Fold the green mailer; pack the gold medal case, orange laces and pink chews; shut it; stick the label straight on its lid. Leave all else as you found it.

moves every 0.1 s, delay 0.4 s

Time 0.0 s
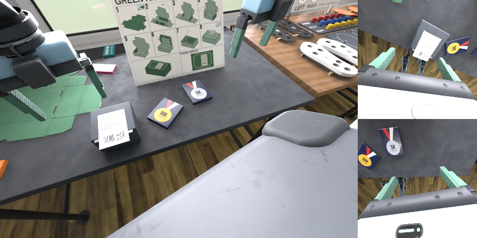C555 R549557347500600500585500552110e612501303 L444560299499600500586501551110e396517240 E469555

hold
R500497500 L500497500e500504502
R500490500e500489498 L500490500e500510505
R500482500e499479497 L500482500e501509506
R500476500501500500500e499474496 L499476499e503504506
R500472499e498473496 L499473499e505500505
R500473500e498474496 L500474500e506496505
R500477500e498476497 L500478500e506494504
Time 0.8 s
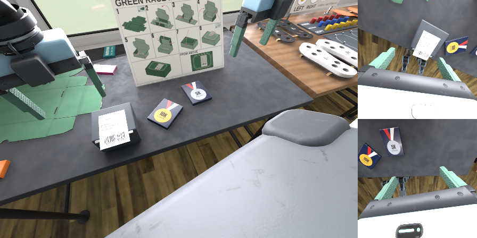C555 R549556348500600500586500552110e612502303 L444560300499600500586501551110e396521241 E469555

R500481500e498478498 L499481500e505496503
R500484500e498479499 L500484500e506498503
R500490501499500500500e499482501 L500491500e505500502
R500497501 L500498501e503503501
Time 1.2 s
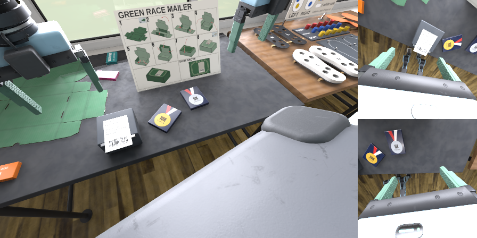C555 R548554350500600501586500552110e610500304 L442558302499600500586501551110e396531246 E469555

hold
hold
hold
L500499499
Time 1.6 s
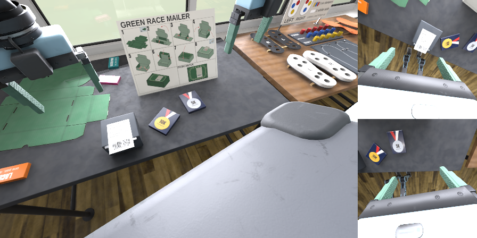C555 R546557352500600500586500552110e608500305 L441561304499600500586501551110e397538249 E469554

E505498
R500500500 E525492
E557481
E591469
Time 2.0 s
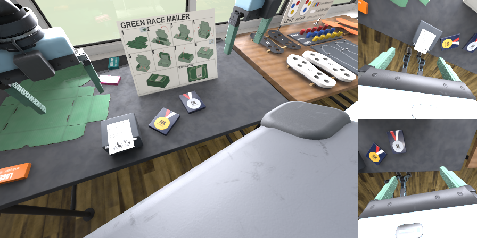C555 R547557352500600500586500552110e608499306 L441561304499600500586501551110e398539249 E469555

E618460
E630456
E626458
E606464
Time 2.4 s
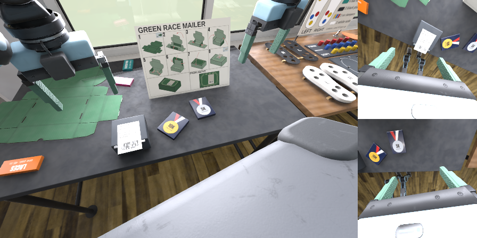C552 R562558344500600500592500540110e617500290 L451562311499600500592501539110e401539262 E477552

E572476
hold
hold
hold
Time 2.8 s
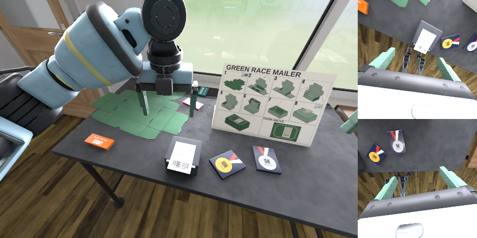C542 R612562294500600500599500488110e631504220 L499566322499600501599501487110e431543306 E507542

hold
hold
hold
hold
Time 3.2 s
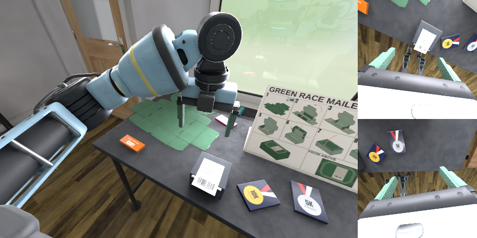C538 R622563272500600500595500470110e627505195 L516567320499600501595501469110e447545316 E518538

hold
R502501497
R505501492500502499500
R509503487501503499500
R511504483501503498500
R512507480501504498500
R511509479502504499500e506518476
R509512480502504499500
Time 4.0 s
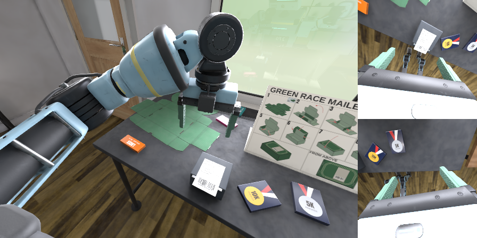C538 R623563270500600500595500468110e628506193 L517567320499600501595501468110e447545317 E518538

R506514481503503499500
R502516484503502499500
R498518489504501499500
R494518494504500499500
